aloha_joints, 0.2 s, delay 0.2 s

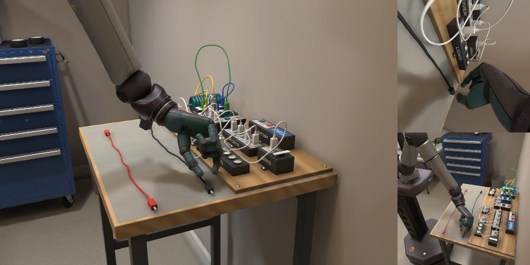R joints 25 49 18 111 51 -51 -90, 543 -213 860, -5 -73 -68, 100 -8 0, 8, tips 15 31 124, 15 63 126, 6 44 74, -10 40 66, -21 39 60. Torso joints 688. Base. Camera 265 -842 1190, 36 87 -34, 92 -39 -2
[0.430, 0.861, 0.311, 1.943, 0.886, -0.888, -1.570, 0.08, 0.015, 0.031, 0.124, 0.015, 0.063, 0.126, 0.006, 0.044, 0.074, -0.010, 0.040, 0.066, -0.021, 0.039, 0.060, 0.688, 0.000, 0.000, 0.000]

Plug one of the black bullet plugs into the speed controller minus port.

[0.427, 0.908, 0.297, 1.926, 0.861, -0.909, -1.546, 0.08, 0.015, 0.030, 0.124, 0.015, 0.063, 0.125, 0.006, 0.044, 0.074, -0.010, 0.040, 0.066, -0.021, 0.039, 0.060, 0.688, 0.000, 0.000, 0.000]
